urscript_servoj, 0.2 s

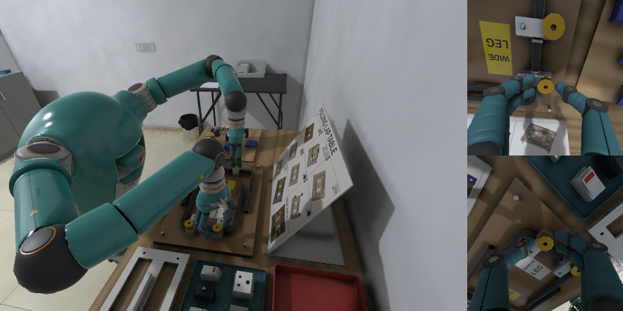R joints 104 70 -61 107 94 -96 -164, 507 -196 61, 0 0 -100, -70 -71 0, 31, tips 0 -25 146, 12 23 146, -12 23 147. L joints 130 62 -92 104 -75 80 161, 505 123 63, 0 1 -100, -6 100 1, 32, tips 0 25 146, 12 -23 147, -12 -24 147. Torso joints 348. Base. Camera 647 -591 563, -18 82 -55, 98 19 -4
servoj([1.8207, 1.2139, -1.0597, 1.8680, 1.6443, -1.6789, -2.8546]) # right
rq_move(192) # right
set_thumb([0.000, -0.025, 0.146]) # right
set_index([0.012, 0.023, 0.146]) # right
set_middle([-0.012, 0.023, 0.147]) # right
servoj([2.2669, 1.0801, -1.6081, 1.8193, -1.3105, 1.4004, 2.8159]) # left
rq_move(191) # left
set_thumb([0.000, 0.025, 0.146]) # left
set_index([0.012, -0.023, 0.147]) # left
set_middle([-0.012, -0.024, 0.147]) # left
set_torso([0.348])
set_base([0.000, 0.000, 0.0000])

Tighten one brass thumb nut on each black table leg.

servoj([1.8211, 1.2120, -1.0589, 1.8649, 1.6454, -1.6827, -2.9075]) # right
rq_move(191) # right
set_thumb([0.000, -0.026, 0.146]) # right
set_middle([-0.012, 0.024, 0.147]) # right
servoj([2.2669, 1.0802, -1.6100, 1.8167, -1.3080, 1.3990, 2.8583]) # left
set_base([0.000, 0.000, 0.0001])
